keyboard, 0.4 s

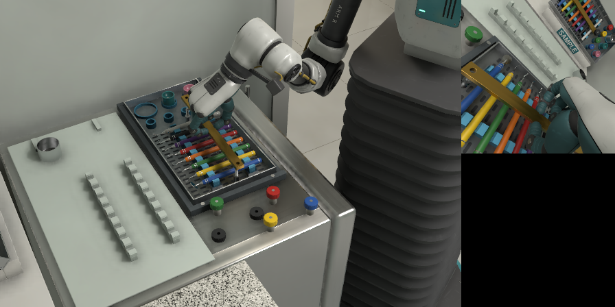R -56 839 1012, -9 99 14, -86 0 -51, 6, tips 18 32 107, 19 60 108, 6 45 63, -10 43 56, -22 41 51. Base. Camera 901, -1 67 75, 100 1 0

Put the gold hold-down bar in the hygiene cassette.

> f4 x6
